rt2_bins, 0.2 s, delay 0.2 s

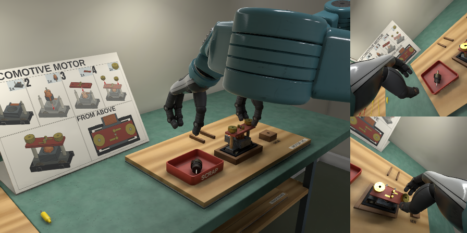R 507 -30 114, 0 0 -100, 90 -43 0, 31, tips 15 23 124, 24 69 125, 6 69 124. L 536 232 171, 0 0 -100, -99 15 0, 42, tips 15 -18 124, 24 -75 125, 7 -75 125. Base. Camera 114 822 472, 57 -74 -36, -79 -61 1

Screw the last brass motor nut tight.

0 128 128 128 129 128 211 170 128 128 128 127 128 128 128 128 128 128 128 128 128 128 128 143 128 128 128 128 128 128 128 128 128 128 128 128
